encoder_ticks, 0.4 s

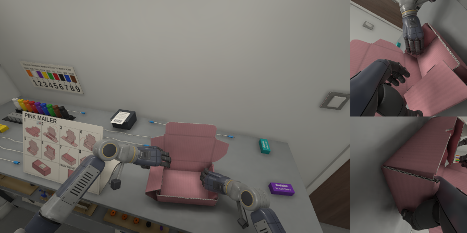R joints 70 16 -85 94 44 -46 -105, 523 -106 877, 77 -7 -63, -1 99 -12, 15, tips 16 41 123, 21 73 125, 4 69 125, -12 67 121, -28 70 109. L joints 62 41 -75 97 74 -66 -70, 494 136 967, 37 -12 -92, -13 98 -18, 69, tips 15 -6 125, 21 -93 125, 4 -87 125, -13 -87 121, -27 -87 110. Torso joints 660. Base. Head 7 38. Camera 118 12 1534, 78 10 -61, 13 -99 0
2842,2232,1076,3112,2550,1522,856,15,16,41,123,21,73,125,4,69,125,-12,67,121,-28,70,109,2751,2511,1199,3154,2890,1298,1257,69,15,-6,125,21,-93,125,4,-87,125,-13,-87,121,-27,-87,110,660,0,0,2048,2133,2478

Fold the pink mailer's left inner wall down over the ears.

2855,2227,1066,3107,2560,1534,835,1,21,78,100,20,53,119,5,56,120,-12,66,121,-28,69,109,2681,2598,1235,3110,2949,1221,1404,66,15,-6,125,21,-87,125,4,-87,125,-13,-87,121,-28,-89,109,660,0,0,2048,2133,2478
